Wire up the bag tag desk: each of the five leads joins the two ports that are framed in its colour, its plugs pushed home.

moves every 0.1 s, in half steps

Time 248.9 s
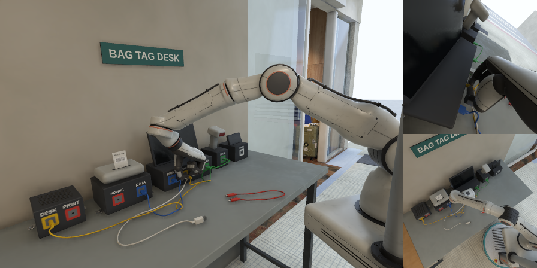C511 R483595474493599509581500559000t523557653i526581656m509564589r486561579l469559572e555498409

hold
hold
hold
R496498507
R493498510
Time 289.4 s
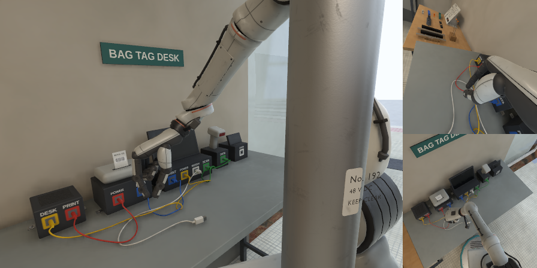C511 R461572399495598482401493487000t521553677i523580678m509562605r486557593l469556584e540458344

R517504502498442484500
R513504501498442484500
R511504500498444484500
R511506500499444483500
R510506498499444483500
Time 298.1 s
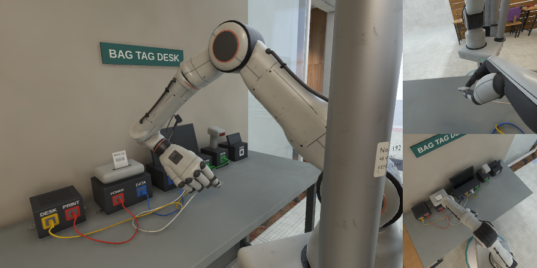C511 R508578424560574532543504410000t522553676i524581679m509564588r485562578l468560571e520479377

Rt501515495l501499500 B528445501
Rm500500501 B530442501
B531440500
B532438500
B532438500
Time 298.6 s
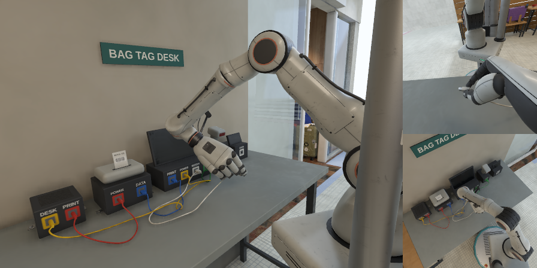C511 R538578450560574532543504410000t521553676i523581679m509564588r486561578l469559571e547479400

B532439500
B530442500
B529445500
B526449500
B525452500
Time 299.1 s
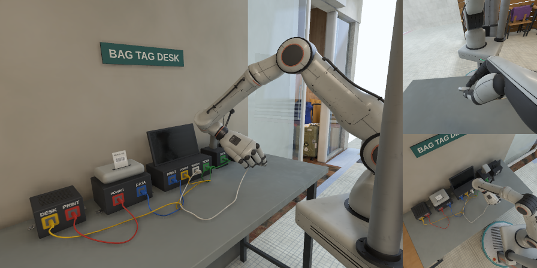C511 R564578472560574531543504410000t521553676i523581679m509564588r486561578l469559571e574479423

B521458500
B518466500
B514473500
B510481500
B506488500
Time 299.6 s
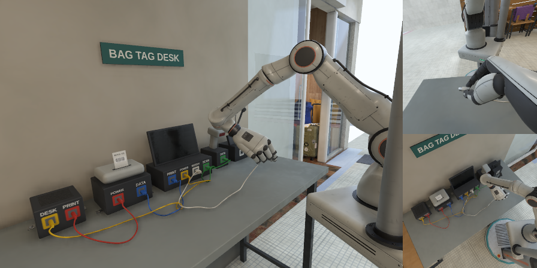C511 R577578483560574531543504410000t521553676i523581679m509564588r486561578l469559571e589479436

hold
hold
hold
hold
R503500506496500507500
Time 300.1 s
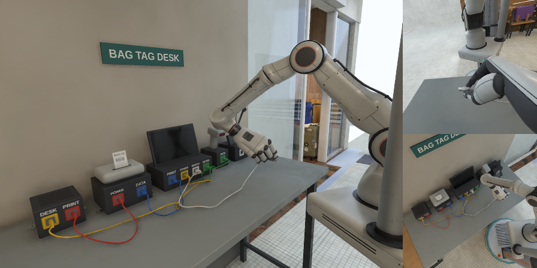C511 R577578484559574531543504410000t521553676i523581679m509564588r486561578l469559571e590479437

R503498511491502516500
R506496522482504527500t502517494i503481493r500500501l500500501
R508496532476504540500t502515495i502483494
R513496539475502550500t502517494i503481493
R514498541478500553500l501500500
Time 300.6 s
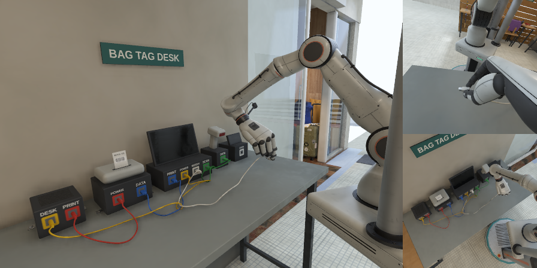C511 R577578490531594514539501408000t521553676i523581678m509564588r486561579l468560572e599474440

R515500539479498554500t503521493i504478492
R515502539483496556500t503524491i504475490
R514502541489494556500t504528489i505472488
R514502541493492557500t504531488i506469487
R514504538496490557500t505534486i507466484
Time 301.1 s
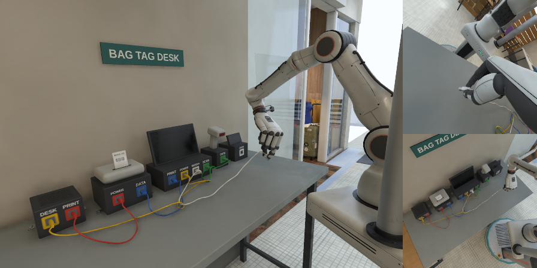C511 R578579500478598501541510409000t522553676i523581678m509564588r486561579l469560572e614470443

R514506538500488555500
R514508541507488556500t504533486
R513510539512488555500
R513510539516486553500
R510512539520486552500
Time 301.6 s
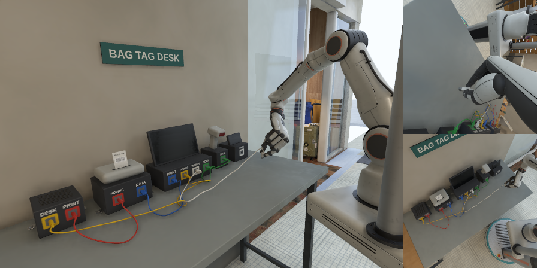C511 R578580512432573503538539416000t521554676i523581678m509564588r486561579l469560572e625469446

R508512541526486549500
R507512539530486544500
R507514539535486541500
R506514541538486538500
R504512542542484534500
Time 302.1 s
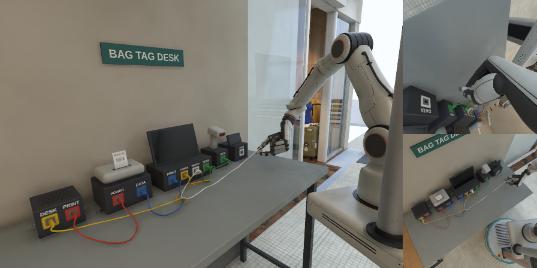C511 R578582524408538508525575438000t521554676i523581678m509564588r486561579l469560572e632471450

R503512541546484530500
R501512542549484527500
R497514544549484521500
R490526546541486514500
R483532544530488509500
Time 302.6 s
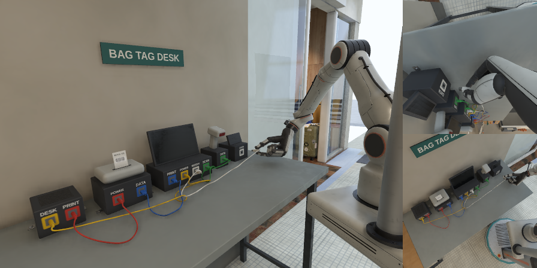C511 R577585536401515504513596477000t521554676i523581678m509564588r486561579l469560572e636475456

R483526530514494502500
R488516513504498498500
R493506502501500499500
Rt503527489i505472488r500500499
R499500499t503520493i504479492m500500499r499501498l500501499
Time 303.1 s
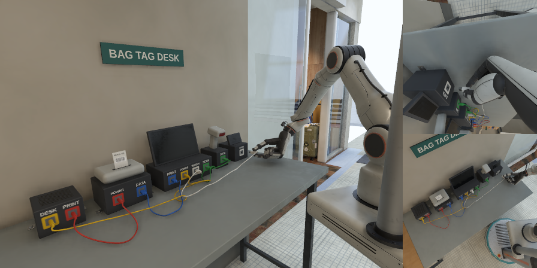C511 R575588539401514502513597482000t521553676i523581678m509564588r486561579l469560572e635479460

Rt502515495i503484494
Rr500500499l501500500
Rm500500501
hold
R499500499
hold
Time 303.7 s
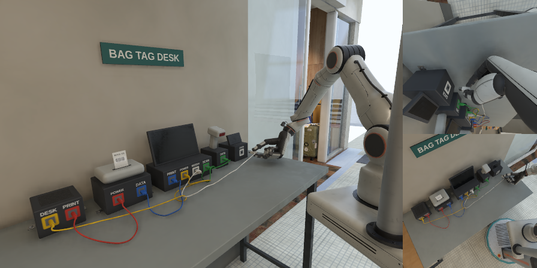C511 R575588539401514502513597482000t522553676i523582678m510564588r486561578l469560571e635479460

hold
R501500499
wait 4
R485510510502500504500
R470518521502500507500
R467516527
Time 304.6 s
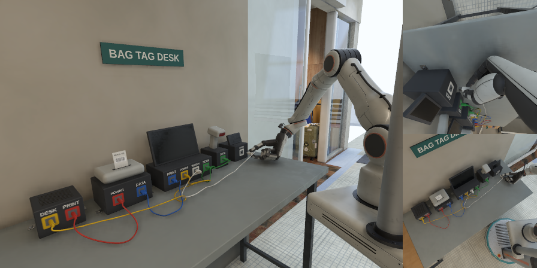C511 R570591542401511502511598482000t522553676i523582678m510564588r486561578l469560571e634482463

R473506526500500503500t503519494i503479493r500500501
R481500520t503522492i504476491
R486500515t503525490i504473489
R492500509t502519494i503480493r499501499
R496500504t502515495i503483494
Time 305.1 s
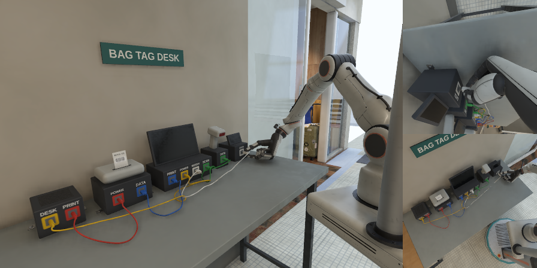C511 R566591547401510502510598482000t522553676i522581678m510564588r486561579l469560572e631485466

R496500504
R496500504
hold
Rt503519494i503480493
Rt503522492i504476491r500499500
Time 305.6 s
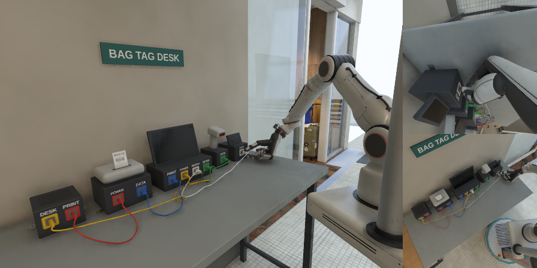C511 R565591547401511502510598482000t521553676i522581678m510564588r485562579l469560572e631486467

Rt504526490i505473489
Rt504529488i505470487
Rt505536485i507464483
R496498504t504536484i504461481
R495494509i500460479
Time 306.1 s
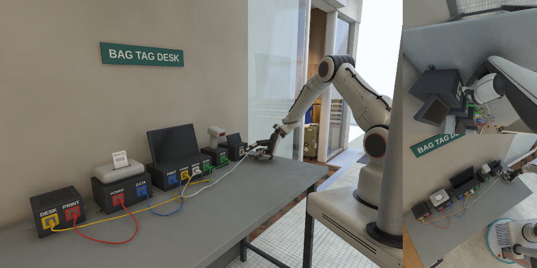C511 R565591548401511502510598482000t520555676i523581679m510564589r486561579l469560572e631486467

Rt507536484i506460480
R496498502500502500500
hold
Rt509536484i508461481
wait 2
R492496503496502496500
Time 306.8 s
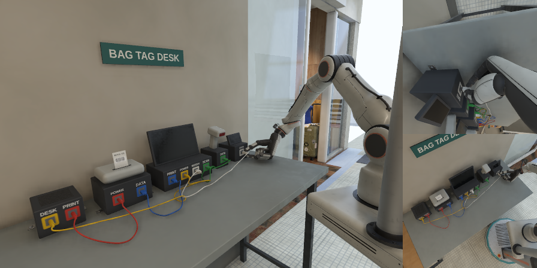C511 R565591548401511503510598482000t520555676i523581678m510564589r486561579l469560572e631486467

R488492507490504490500
R485492510488506489500
R481492512488506489500
R478492515486506489500
R476494516487506491500t508535484
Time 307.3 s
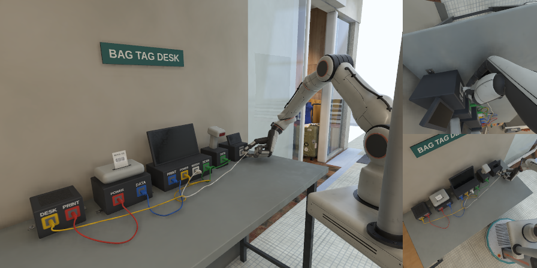C511 R564590549403522505519593470000t517556675i522583679m510565589r486561579l469560572e629486466

R479494516494504495500
hold
R482496510
hold
hold
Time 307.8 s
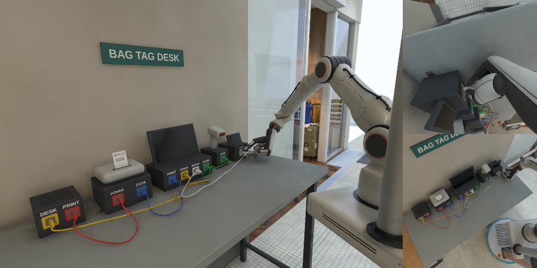C511 R563591550403525505522592466000t516558674i522584679m510565589r486561579l469560572e628487467

hold
R483492509
R481492512503500503500
R481492512
R480492509503502503500
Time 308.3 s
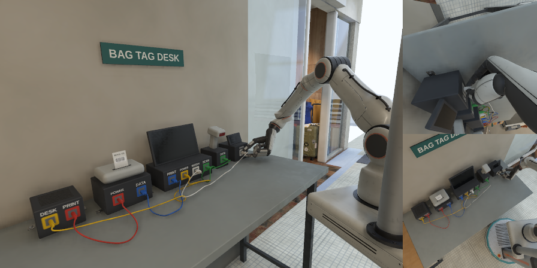C511 R563590551403525505522592467000t516559674i522585679m510565589r486561579l469560572e628487467

hold
hold
R485494505
R490496502
R494500497
